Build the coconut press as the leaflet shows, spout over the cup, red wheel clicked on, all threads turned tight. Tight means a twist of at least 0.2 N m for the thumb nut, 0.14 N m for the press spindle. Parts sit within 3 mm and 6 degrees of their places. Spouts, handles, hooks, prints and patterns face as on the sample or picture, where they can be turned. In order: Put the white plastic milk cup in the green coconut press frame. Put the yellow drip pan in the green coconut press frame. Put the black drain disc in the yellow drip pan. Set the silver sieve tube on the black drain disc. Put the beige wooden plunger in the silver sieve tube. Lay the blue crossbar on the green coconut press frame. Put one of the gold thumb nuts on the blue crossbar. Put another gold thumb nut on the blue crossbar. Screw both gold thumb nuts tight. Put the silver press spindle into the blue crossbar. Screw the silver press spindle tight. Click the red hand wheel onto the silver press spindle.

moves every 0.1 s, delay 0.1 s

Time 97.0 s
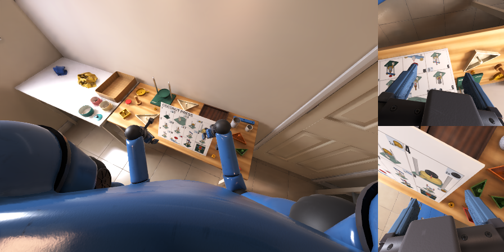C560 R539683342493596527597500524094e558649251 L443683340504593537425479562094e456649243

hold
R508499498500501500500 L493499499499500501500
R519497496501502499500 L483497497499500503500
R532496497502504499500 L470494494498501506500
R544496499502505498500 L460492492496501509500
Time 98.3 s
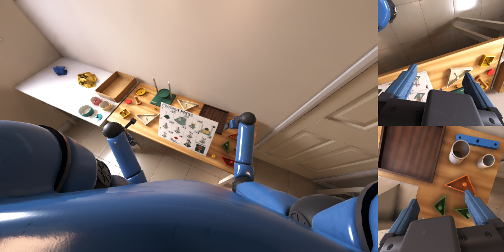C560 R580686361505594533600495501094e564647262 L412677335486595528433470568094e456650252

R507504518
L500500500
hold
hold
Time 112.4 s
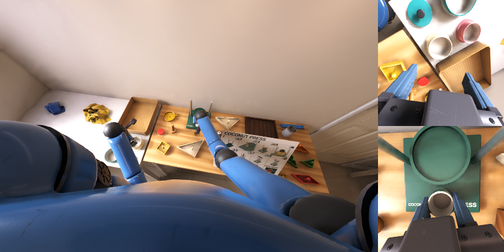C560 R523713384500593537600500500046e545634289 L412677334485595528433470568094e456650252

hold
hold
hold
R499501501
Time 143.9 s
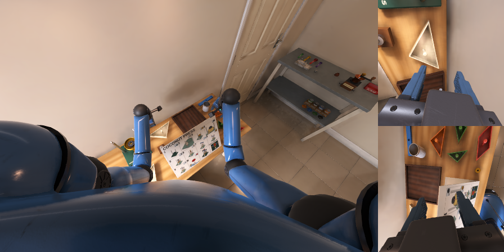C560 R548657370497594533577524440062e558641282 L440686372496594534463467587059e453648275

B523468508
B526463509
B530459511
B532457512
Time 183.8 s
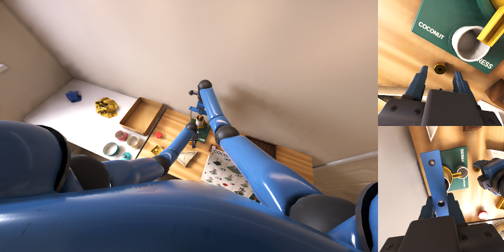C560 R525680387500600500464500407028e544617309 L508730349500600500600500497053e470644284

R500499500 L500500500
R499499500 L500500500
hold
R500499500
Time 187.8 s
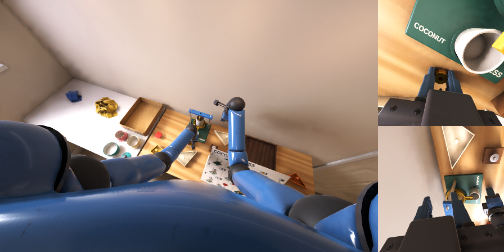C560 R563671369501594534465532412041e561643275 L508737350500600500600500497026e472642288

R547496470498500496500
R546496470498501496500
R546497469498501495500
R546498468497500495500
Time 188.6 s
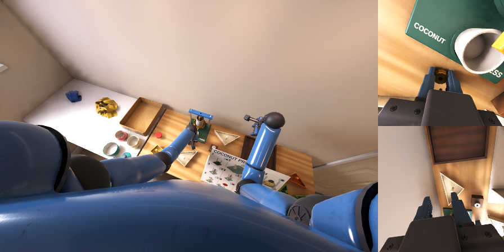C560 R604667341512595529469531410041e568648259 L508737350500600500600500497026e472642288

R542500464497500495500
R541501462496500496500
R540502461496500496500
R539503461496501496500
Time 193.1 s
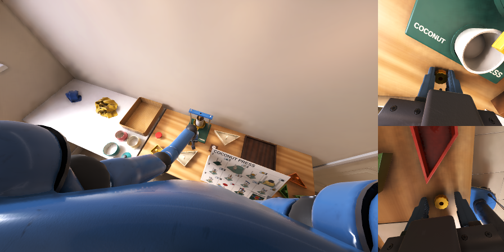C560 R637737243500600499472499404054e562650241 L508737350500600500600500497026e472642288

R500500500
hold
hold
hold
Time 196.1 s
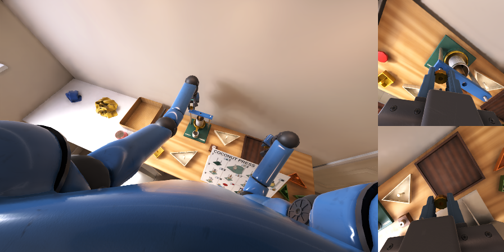C560 R618677324517596523574503433026e565649248 L508679395500600500600500507026e478619320

R458499537500482500500
R457499536500482499500
R457500535501482499500
R457499535501482500500
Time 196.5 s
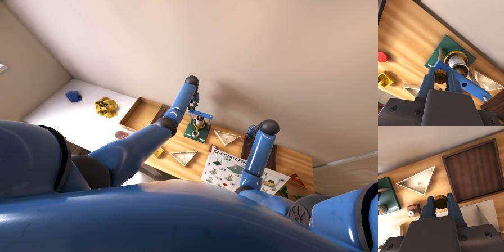C560 R599677340512596527590501456026e565649253 L508680395500600500600500507026e478619320

R457499534501483500500
R457499534501484499500
R457499534501485499500
R457499534500486500500
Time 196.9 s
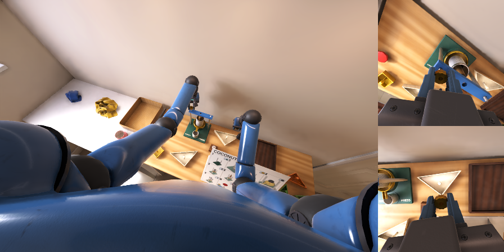C560 R579677355506595530598500480026e564647262 L508680395500600500600500507026e478619320

R456498532496486500500
R457498530491487500500
R460498527487489500500
R463499524485492500500
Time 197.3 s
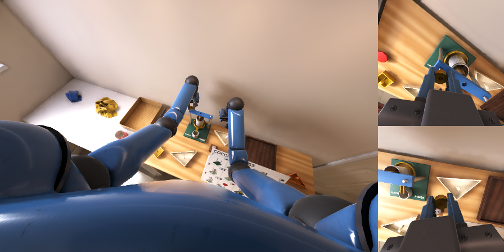C560 R560676369501598521600499501026e560642277 L508679395500600500600500507026e478619320

R465499523486495500500
R467500522488498500500
R476505515493500500500
R487510508497501500500
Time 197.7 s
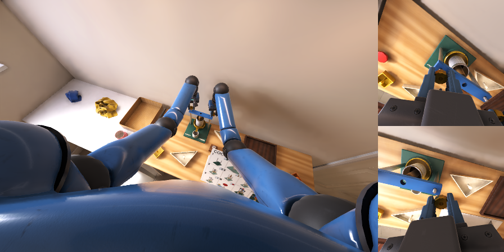C560 R545676379501600501600499507026e554629298 L508680395500600500600500507026e479619320

R496508503
hold
hold
hold
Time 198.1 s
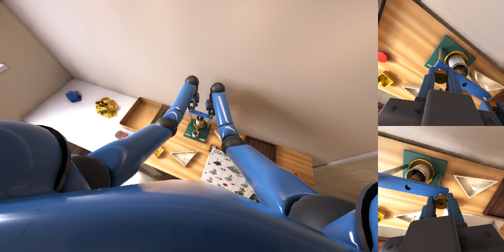C560 R543679381501600500600499506026e552626302 L508680395500600500600500507026e478619320

hold
hold
R499500499
hold
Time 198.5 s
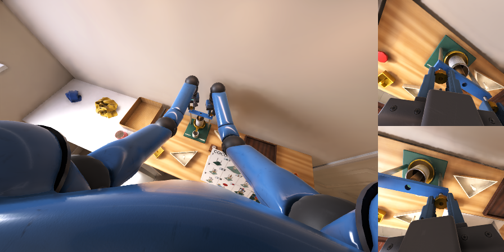C560 R543679381501600500600499506026e552626302 L508680395500600500600500507026e479619320

hold
hold
R500501499 L500501499
R500503499501499501500 L499504499
L499507499
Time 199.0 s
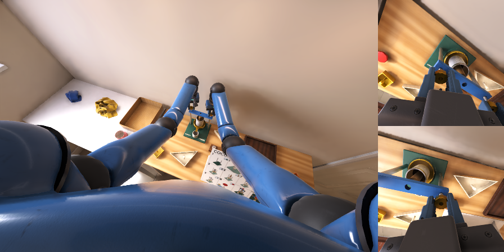C560 R543680380501600500600499506026e552626301 L508680395500600500600500507026e478619320

R500501500500500500500 L500507499
R500503500 L500506500
R500507499 L500504500500504500500
R500507499 L500501500500523500500
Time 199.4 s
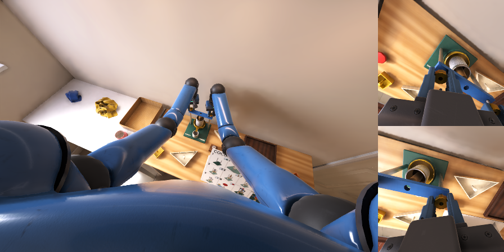C560 R543681381500600500600500507026e552627301 L508683394500600500600500507026e478619320

R500504500500504500500 L501501500500543500500
R500501501500521500500 L501501500500552500500
R499501500500539500500 L501501500500554500500
R499501500500547500500 L500501500500554500500
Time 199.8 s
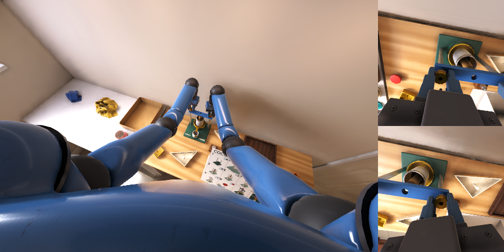C560 R543683381500600500600500493026e552627301 L508683395500600500588500453026e479619321

R499501500500549500500 L500500500500554500500
R499500500500549500500 L500500499500554500500
R500500500500546500500 L500500499500554500500
R500500500500528500500 L500500499500554500500
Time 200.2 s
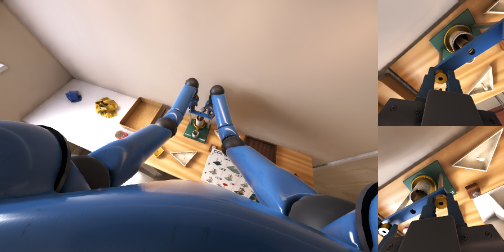C560 R542683381500600500569500428026e552627301 L508683394500600500525500403026e478619320

R500500500500509500500 L500500499500553500500
L500500500500553500500
L499500500500554500500
L499500500500554500500
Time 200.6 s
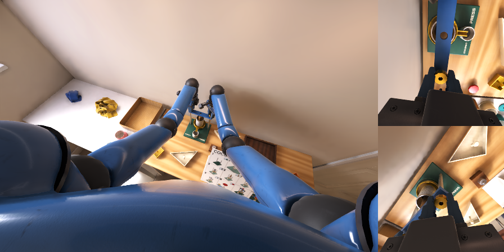C560 R542683381501600500549500413026e552627301 L508683394500600500446500416026e478619320

L499500500500550500500
L500500500500530500500
L500500500500510500500
hold
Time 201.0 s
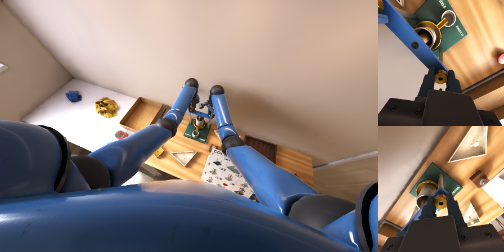C560 R542683381501600500549500413026e552627301 L508683394500600500405500468026e478620320

hold
R500501500500500500510 L500500500500500500510
R500501500500496500509 L500500500500496500500
R500501500500478500500 L500500500500480500500
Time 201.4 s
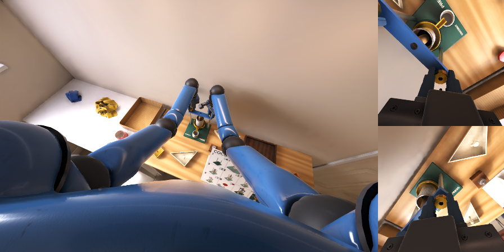C560 R542683381501600500550500413026e552627301 L508683394500600500405500468026e478620320

R500500500500458500500 L500500501500463500500
R500499500500450500500 L500500501500455500500
R500499500500449500500 L500499500500454500500
R500500500500448500500 L500499499500454500500
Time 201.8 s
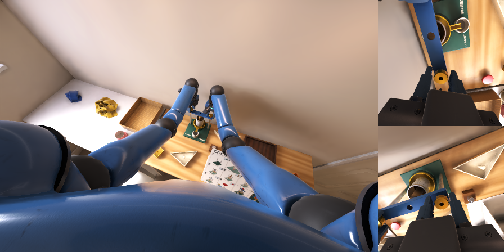C560 R542683380500600500591500458035e552627301 L508683394500600500436500423036e478619320

R500500500500448500500 L500500499500453500500
R500499500500448500500 L500500500500453500500
R500499500500448500500 L500500500500454500500
R500500500500449500500 L499500500500454500500
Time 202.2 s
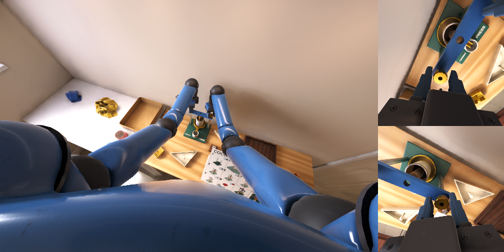C560 R542683381500600500593500537035e552627301 L508683394500600500503500400036e478620320

R500500500500449500500 L499500500500454500500
R500499499500448500500 L500499500500454500500
R500499499500448500500 L500499500500454500500
R500500500500448500500 L500499500500453500500
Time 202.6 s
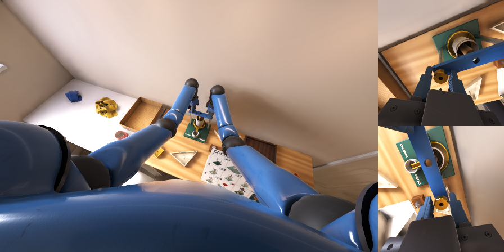C560 R542683381499600500539500592035e553627301 L508683394500600500567500426036e478620320

R500500500500449500500 L500500500500453500500
R500500500500449500500 L500500500500454500500
R500499500500452500484 L500500500500457500483
R500499500501470500500 L500499500500474499500
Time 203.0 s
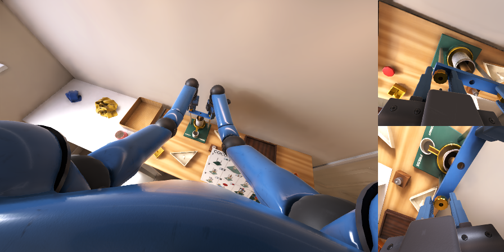C560 R542683381500600499463500593035e552626302 L508683394500600500599500488036e478619320

R500499500501493500500 L500499499500494499500
R500500499500520500500 L500500499500518500500
R500500500500541500500 L500500499500539500500
R500500500500549500500 L500500499500547500500
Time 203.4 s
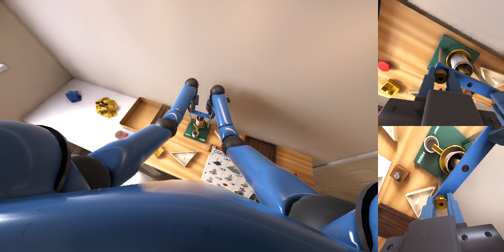C560 R543683381500600500467500594026e553626301 L508683394500600500599500483026e478619320

R500500500500550500500 L500500499500548501500
R500500500500550500500 L500500499500548500500
R500500500500551500500 L499500499500547500500
R500500500500550500500 L499500500500547501500
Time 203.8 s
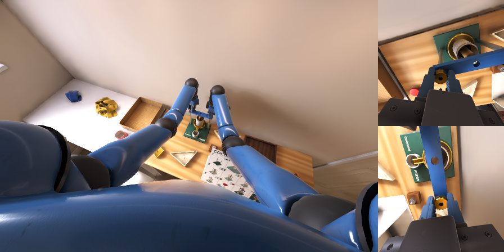C560 R543683381500600500542500591026e552627301 L508683394501600500562500421026e478619320

R500500500500550500500 L499500500500547501500
R500500500500550500500 L499500500500547500500
R500500500500550500500 L499500500500547500500
R500500500500550500500 L499500500501547500500
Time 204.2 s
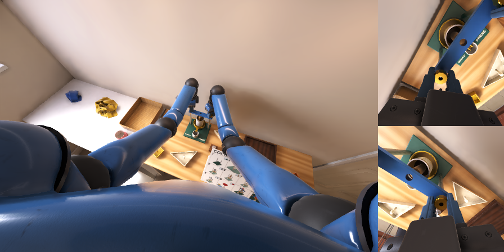C560 R543683381500600500594500535026e552627301 L508683394500600500494500400026e478619320

R500500500500551500500 L499500500501548500500
R500500500500551500500 L499500501500548500500
R500500500500550500500 L499500501500547500500
R500500500500550500500 L499500501501547500500
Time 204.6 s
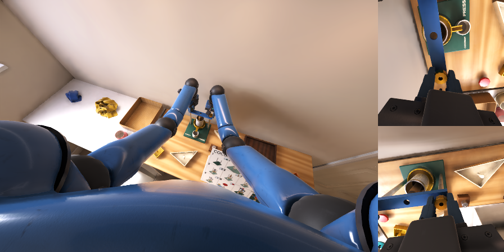C560 R543683381500600500591500459026e552627301 L508683394500600499429500430026e478619320

R500500500500547500510 L499500501501544500510
R500500500500528500500 L499500501501527500509
R500500500500506500500 L500500501501505500500
R500500500500480500500 L500500501501481500500
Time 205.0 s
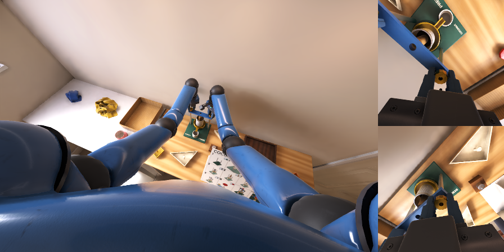C560 R543683381500600500558500419026e552627301 L508683394500600500404500473026e478619320

R500500500500459500500 L500500501500462500500
R500500500500451500500 L500500501500454500500
R500500500500450500500 L500499501500452500500
R500500500500450500500 L500500499500453500500
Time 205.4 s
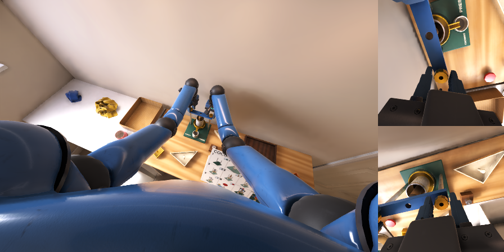C560 R543683381500600500594500466036e552627301 L508684394500600500433500425035e478619320

R500499500500450500500 L500500499500453500500
R499499500500450500500 L500500499500453500500
R499499499500450500500 L500499500500453500500
R500500499500450500500 L500499500500453500500
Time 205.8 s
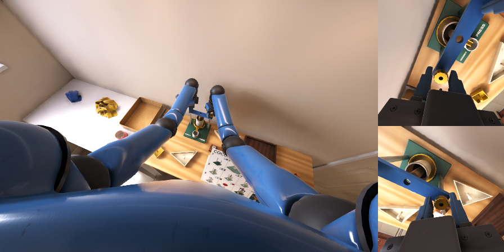C560 R543683381500600500591500541036e552627301 L508684394500600500500500400035e478619320

R500500500500450500500 L500499500500453500500
R500500500500450500500 L500500500500453500500
R500499500500450500500 L500500500500452500500
R500499500500450500500 L500499499500453500500
